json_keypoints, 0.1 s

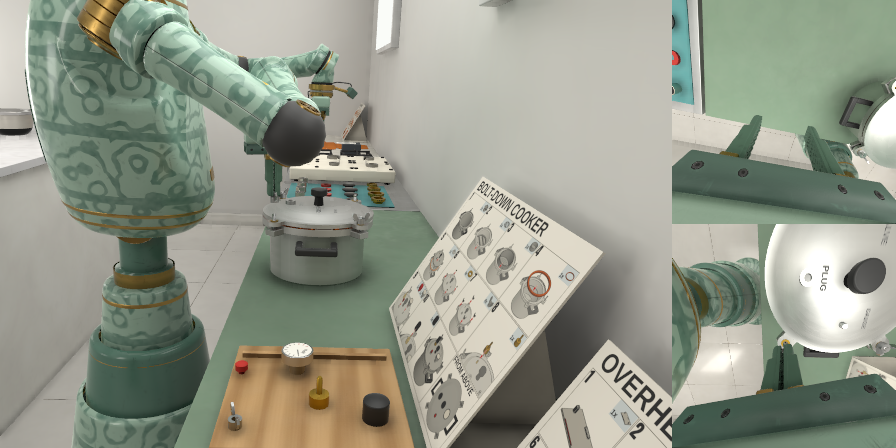R 274 -77 203, 1 0 -100, 99 14 1, 2. L 411 329 254, 0 0 -100, -13 -99 0, 60. Base. Camera 242 -1114 422, 15 95 -27, 99 -14 4
{"right": {"points": [273.6, -77.1, 322.6, 263.2, -78.7, 202.5, 285.3, -75.7, 202.6]}, "left": {"points": [411.8, 329.0, 374.0, 406.3, 289.4, 254.0, 416.6, 369.0, 254.1]}, "base": [0.0, 0.0, 0.000]}

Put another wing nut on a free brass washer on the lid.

{"right": {"points": [273.0, -76.7, 313.2, 263.8, -78.2, 193.2, 283.6, -75.5, 193.3]}, "left": {"points": [411.8, 329.1, 374.0, 406.3, 289.6, 253.9, 416.6, 369.1, 254.0]}, "base": [-0.1, 0.0, 0.000]}
